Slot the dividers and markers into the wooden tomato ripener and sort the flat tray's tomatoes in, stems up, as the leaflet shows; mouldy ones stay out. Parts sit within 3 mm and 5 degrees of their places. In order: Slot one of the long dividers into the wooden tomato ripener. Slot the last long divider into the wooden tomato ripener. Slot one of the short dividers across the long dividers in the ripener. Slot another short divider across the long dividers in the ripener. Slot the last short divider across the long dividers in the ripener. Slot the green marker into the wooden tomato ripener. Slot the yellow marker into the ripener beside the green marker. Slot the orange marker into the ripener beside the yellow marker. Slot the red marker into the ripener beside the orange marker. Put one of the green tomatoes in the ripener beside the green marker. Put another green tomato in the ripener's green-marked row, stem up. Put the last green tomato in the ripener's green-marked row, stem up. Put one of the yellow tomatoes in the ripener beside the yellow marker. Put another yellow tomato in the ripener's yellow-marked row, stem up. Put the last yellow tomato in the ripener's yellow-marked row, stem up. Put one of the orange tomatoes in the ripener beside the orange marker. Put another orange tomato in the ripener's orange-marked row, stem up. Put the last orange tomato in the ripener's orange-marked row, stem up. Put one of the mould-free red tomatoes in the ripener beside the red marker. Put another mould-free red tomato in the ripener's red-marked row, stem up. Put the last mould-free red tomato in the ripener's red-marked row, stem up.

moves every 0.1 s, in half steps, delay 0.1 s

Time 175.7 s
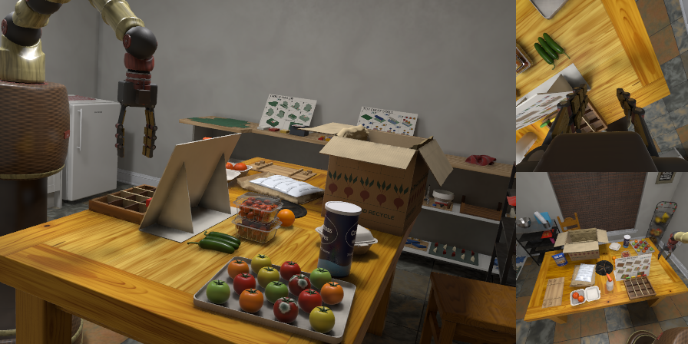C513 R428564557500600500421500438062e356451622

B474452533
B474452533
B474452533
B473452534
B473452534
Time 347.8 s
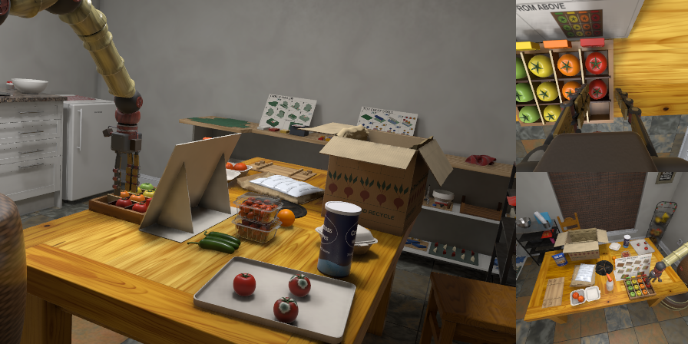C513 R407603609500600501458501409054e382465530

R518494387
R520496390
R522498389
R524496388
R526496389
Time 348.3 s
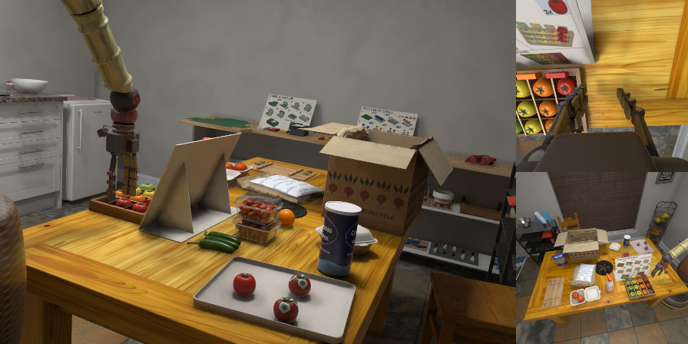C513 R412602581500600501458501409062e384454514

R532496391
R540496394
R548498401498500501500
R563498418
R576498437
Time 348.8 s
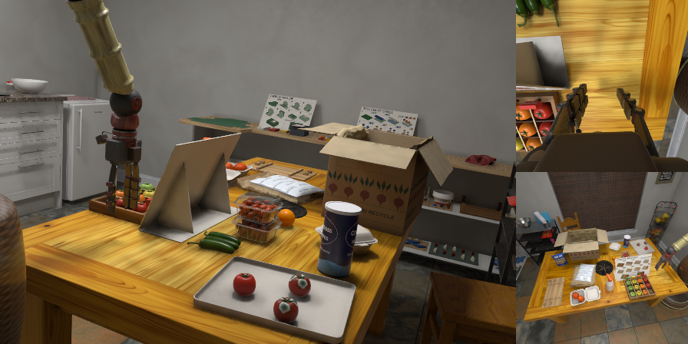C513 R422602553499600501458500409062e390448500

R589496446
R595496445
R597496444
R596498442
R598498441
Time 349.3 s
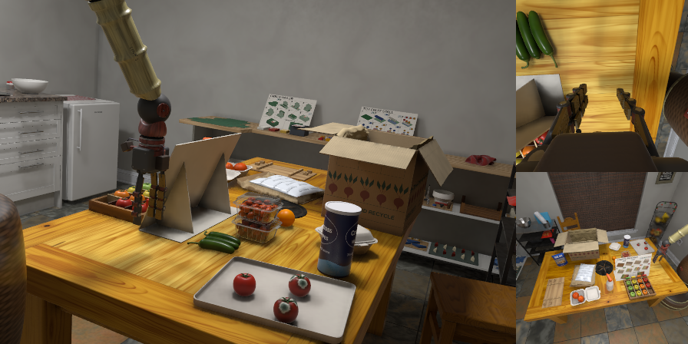C513 R446602538499600500458500409062e402450493

R598498441
R598496441
R596496442
R596496440
R596498440
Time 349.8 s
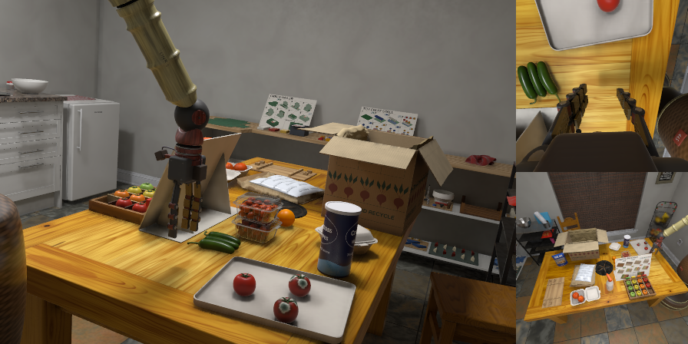C513 R471602523499600500458500409062e415454486

R596498442
R596498442
R596496442
R592498442
R578506451501500497500
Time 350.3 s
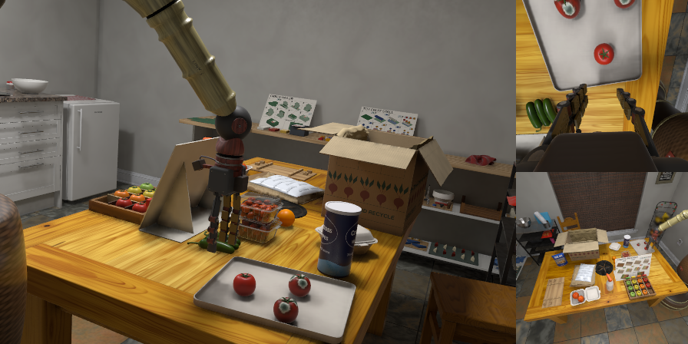C513 R497602507499600500458500409062e428461479

R561516461
R535522476
R515520490
R501512497
hold
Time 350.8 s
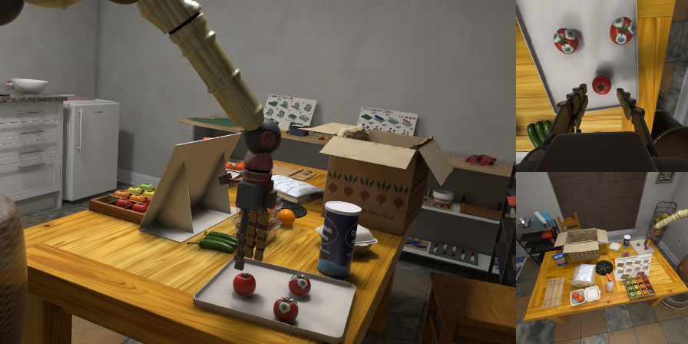C513 R509607500500600501458500409062e435467476

hold
hold
hold
hold
R496496502
R495496503
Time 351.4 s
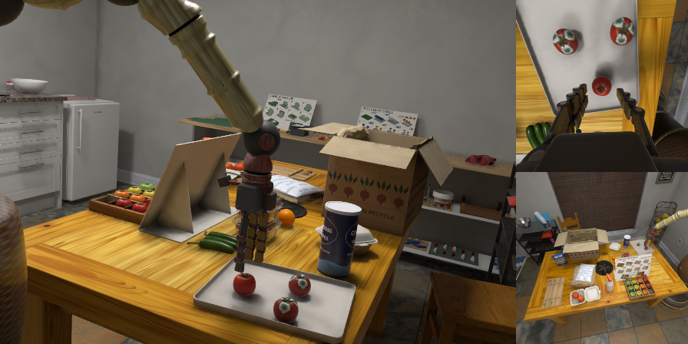C513 R509608500500600501458501409062e435467477

R495496503
hold
hold
R499518498
R502540499498500501500
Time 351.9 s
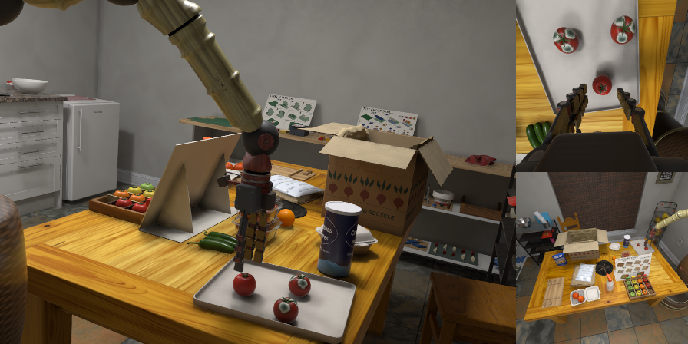C513 R509609500500600501458501409062e436467477

R501546497
R502534499
R497516499
hold
hold
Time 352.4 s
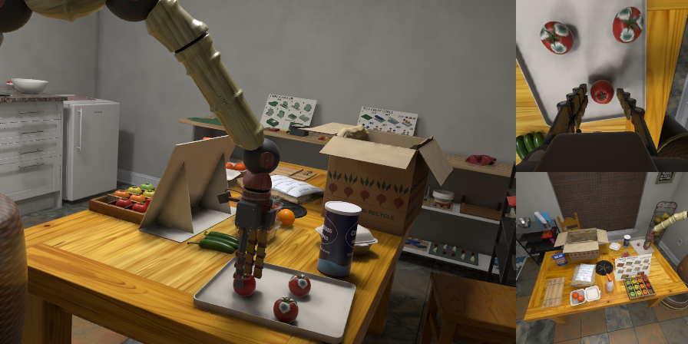C513 R509617500499600500458499409062e439473478

R497496499500500500481
hold
hold
hold
hold
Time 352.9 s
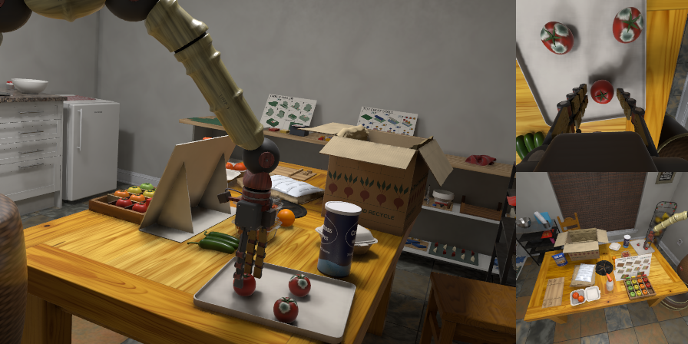C513 R509617500499600500458499409057e439473478

hold
hold
hold
hold
hold
R498476501
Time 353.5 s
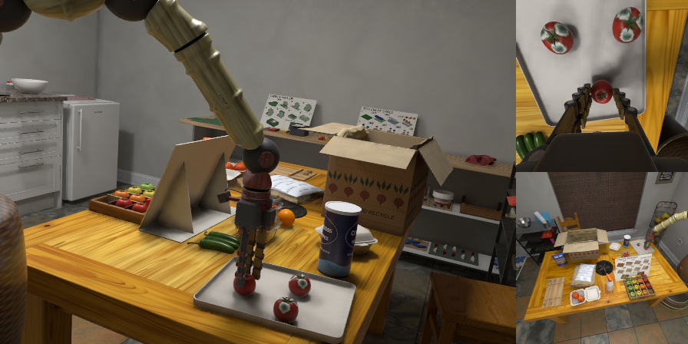C513 R509617500499600500458499409045e439473478

R496452502
R495422503
R485406505
R461412521
R435434536500500500500
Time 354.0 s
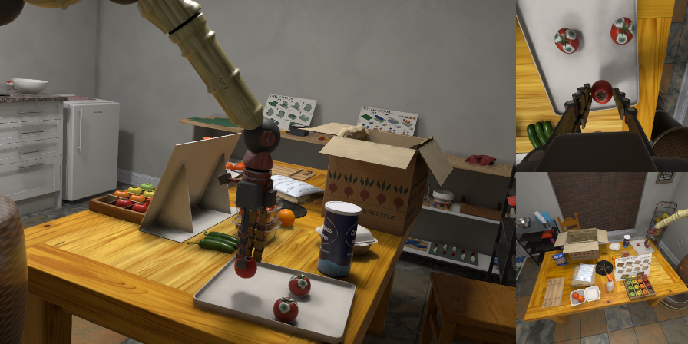C513 R507601501500600500458500409045e430461477

R414462551
R404482558
R397496559
R397498559
R397496559
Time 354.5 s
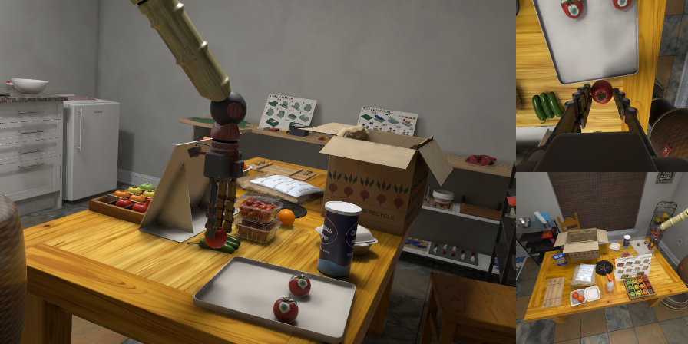C513 R484595515500600500458500409045e415451483

R397496559
R396496557
R397498559
R401496561
R403498565
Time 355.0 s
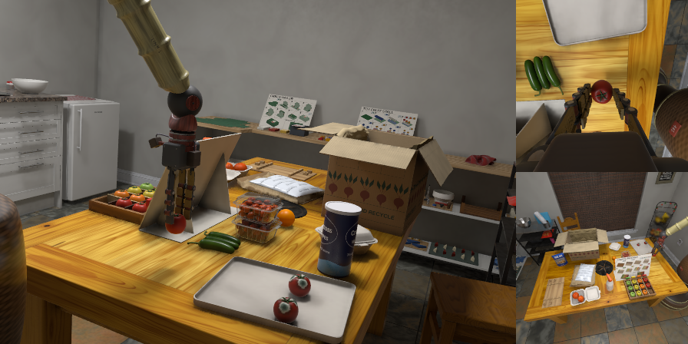C513 R457595531500600499458500409045e401447489

R407498570
R409498573500498500500
R413496578
R418496582503500501500
R424496586
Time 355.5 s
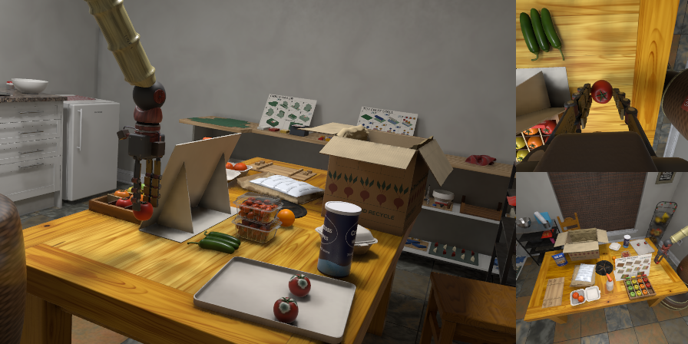C513 R433595551501600499459499409045e390446498

R427498589
R432498593
R435498596
R441496598
R444496600
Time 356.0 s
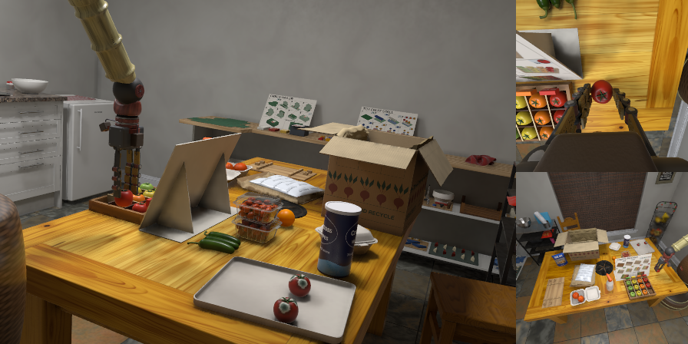C513 R415595576501600499458500409045e383450511

R448496603
R449496605
R450496604
R450498602
R451502601
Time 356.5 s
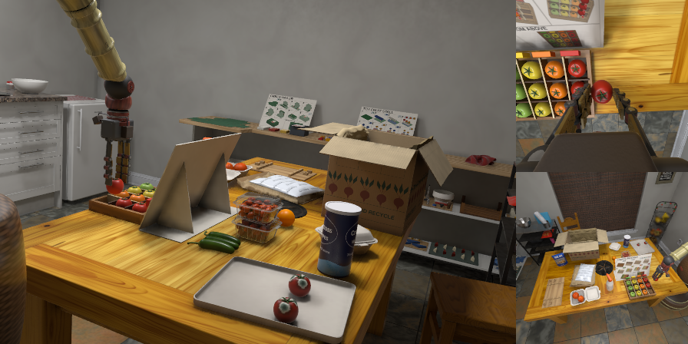C513 R401595603500600499458499409045e377460527

R453508596
R462526574502500499500
R474542548
R489544523
R499530507
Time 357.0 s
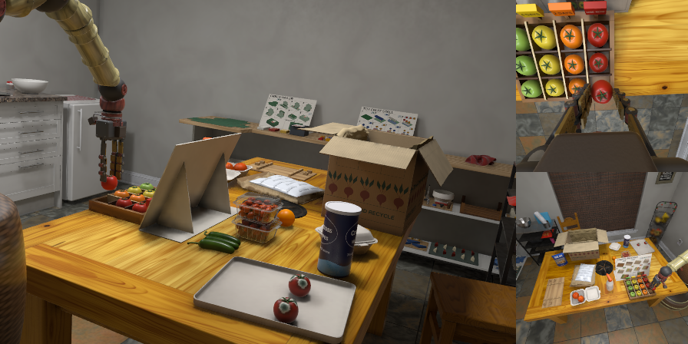C513 R391602624501600498459499409045e374473540

R503514496
hold
R501496497
hold
hold
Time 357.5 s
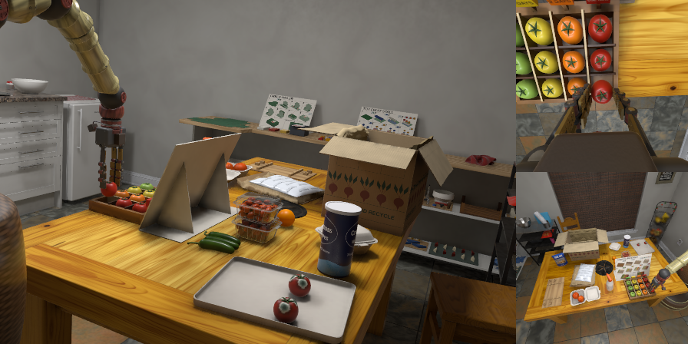C513 R391606624501600500458500409045e374474540

hold
R502494495
R504494494
hold
hold
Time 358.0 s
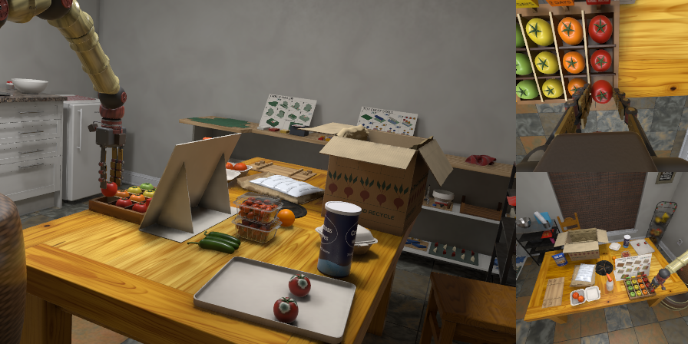C513 R391606624501600500458500409045e374474540

hold
R499510498501500502500
R499524498
R498534496
R499534498
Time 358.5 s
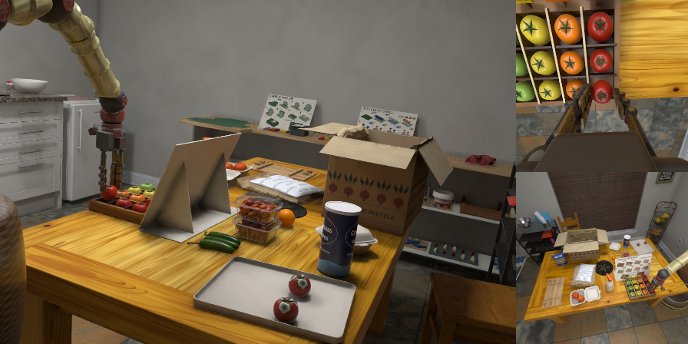C513 R391610624500600500458500409045e375477542

R498526496
R500516496500500500508
hold
R500500496
hold
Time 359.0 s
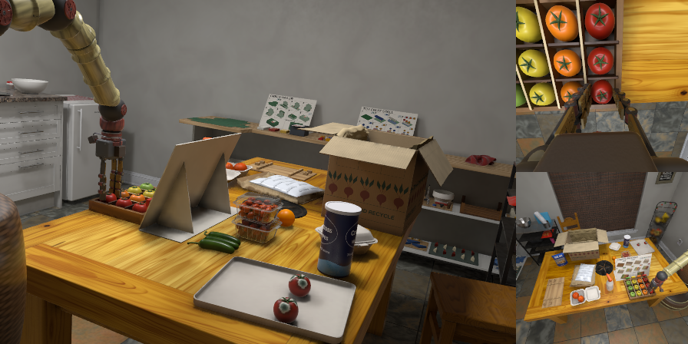C513 R391615624500600499458499409046e375479543

hold
hold
hold
hold
R501478497
R501458497
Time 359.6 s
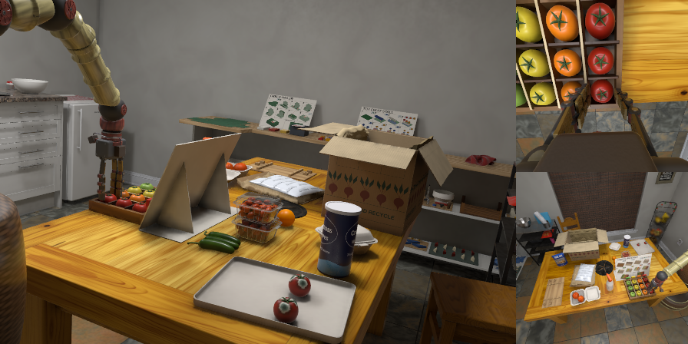C513 R391614624500600499458499409053e375479543

R499432498
R495418498
R488408508
R480408514500500500540
R469412524500500500540
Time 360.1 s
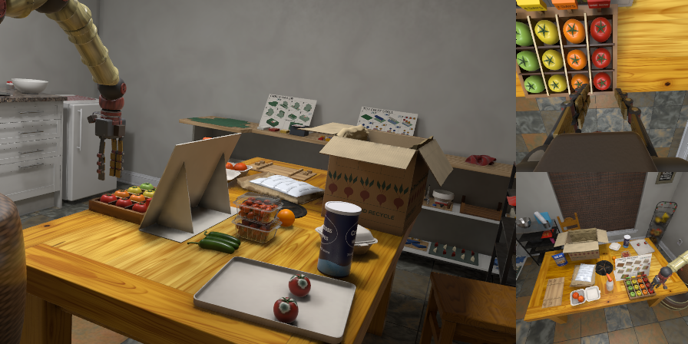C513 R389594625500600500458500409054e372468537

R459416531500500500540
R458430532500500500540
R462446527500500500540
R471464518498500501540
R483474511501500502540
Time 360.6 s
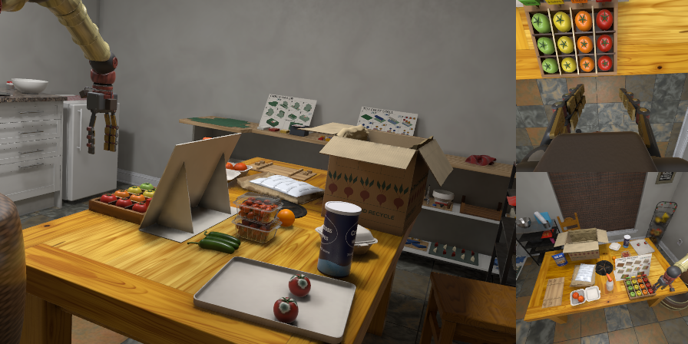C513 R379578633500600500458500409082e367465538

R493486503501500502540
R499492498500500500540
R500496496500500500533
hold
hold
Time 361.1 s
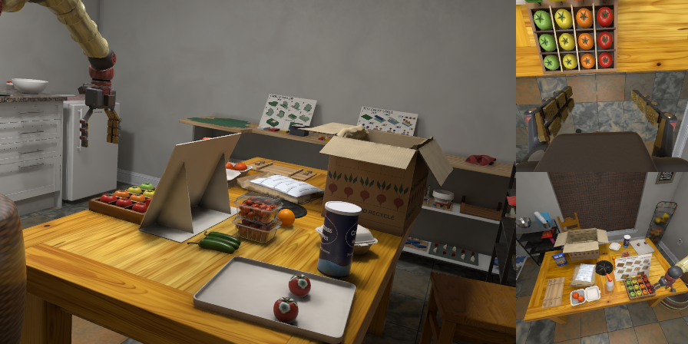C513 R378577634500600500458500409125e367465538

hold
hold
hold
hold
hold
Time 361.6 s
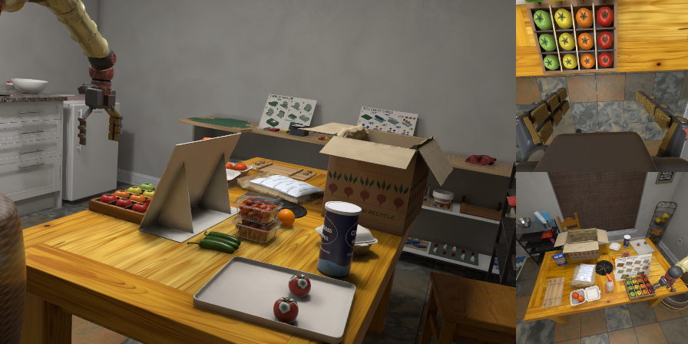C513 R378577634500600500458500409132e367465538

hold
hold
hold
hold
hold
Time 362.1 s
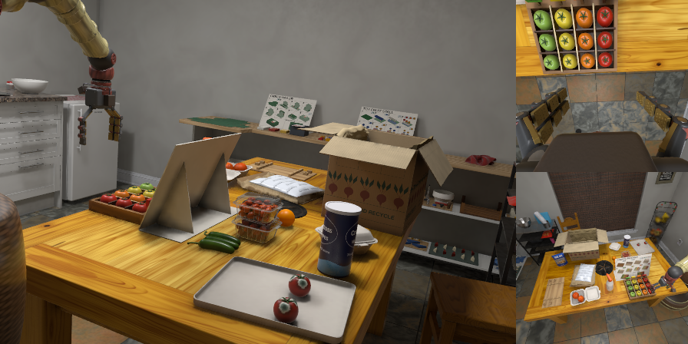C513 R378577634500600500458500409132e367465538

done
